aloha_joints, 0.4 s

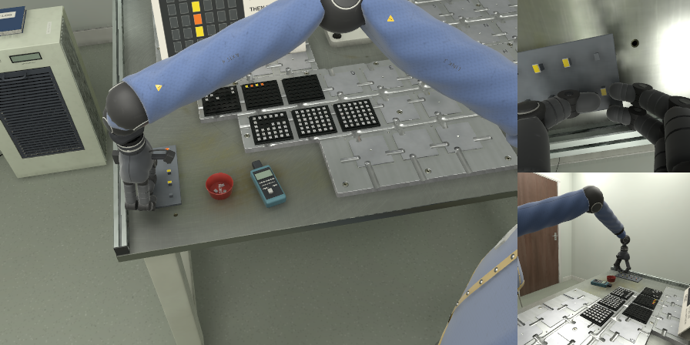R joints 117 -8 -127 66 -62 40 45, 881 183 22, -1 0 -100, -51 86 0, 8, tips 0 -15 159, 15 15 160, -15 15 160. Torso joints 508. Base. Camera 195 644 1046, 39 -50 -77, -82 -58 -3
[2.034, -0.137, -2.209, 1.158, -1.088, 0.693, 0.784, 0.05, 0.000, -0.015, 0.159, 0.015, 0.015, 0.160, -0.015, 0.015, 0.160, 0.508, 0.000, 0.000, 0.000]

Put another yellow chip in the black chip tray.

[2.034, -0.137, -2.209, 1.158, -1.088, 0.693, 0.785, 0.00, 0.000, -0.008, 0.159, 0.015, 0.008, 0.160, -0.015, 0.007, 0.160, 0.508, 0.000, 0.000, 0.000]
